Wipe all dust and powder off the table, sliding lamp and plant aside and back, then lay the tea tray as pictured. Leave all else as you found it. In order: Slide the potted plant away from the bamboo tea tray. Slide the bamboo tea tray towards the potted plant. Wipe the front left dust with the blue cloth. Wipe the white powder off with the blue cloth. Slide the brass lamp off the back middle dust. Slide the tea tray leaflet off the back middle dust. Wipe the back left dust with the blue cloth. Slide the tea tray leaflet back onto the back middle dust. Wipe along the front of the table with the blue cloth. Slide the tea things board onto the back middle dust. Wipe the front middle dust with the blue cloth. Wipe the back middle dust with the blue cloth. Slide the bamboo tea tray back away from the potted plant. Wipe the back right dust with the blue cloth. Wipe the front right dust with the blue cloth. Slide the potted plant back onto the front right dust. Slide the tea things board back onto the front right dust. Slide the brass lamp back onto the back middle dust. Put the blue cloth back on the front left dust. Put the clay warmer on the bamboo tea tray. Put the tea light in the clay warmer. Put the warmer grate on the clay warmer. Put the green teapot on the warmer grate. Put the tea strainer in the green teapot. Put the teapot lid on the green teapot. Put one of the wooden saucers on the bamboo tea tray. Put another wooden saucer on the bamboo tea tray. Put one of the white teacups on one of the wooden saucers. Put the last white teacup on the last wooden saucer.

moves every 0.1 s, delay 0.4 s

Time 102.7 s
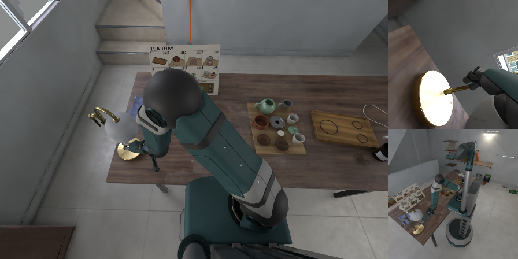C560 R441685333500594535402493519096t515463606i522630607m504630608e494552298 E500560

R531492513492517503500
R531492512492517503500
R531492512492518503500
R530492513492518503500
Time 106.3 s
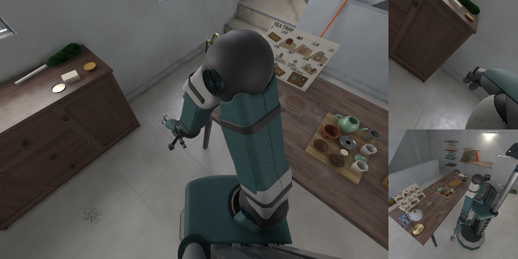C560 R476676345500600500439500579096t515463606i522630607m504630608e515541300 E500560

B511500487
B522500476
R501501503 B533499465
B542499455
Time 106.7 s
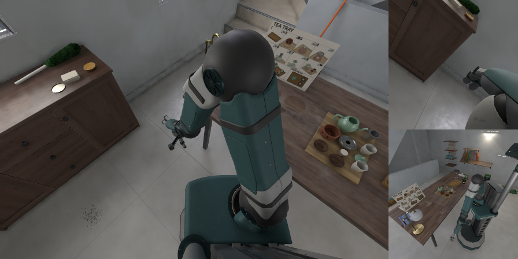C560 R476676345500600500439500579096t515463606i522630607m504630608e515541301 E500560

B551498446
B557497438
R501500501 B563496431
B566496427
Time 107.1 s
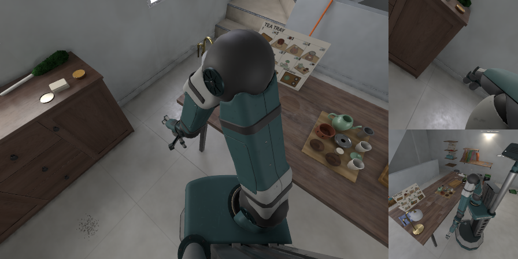C560 R476676345500600500439500579096t515463606i522630607m504630608e515541301 E500560

B569495424
B569495423
B569495424
B565496428
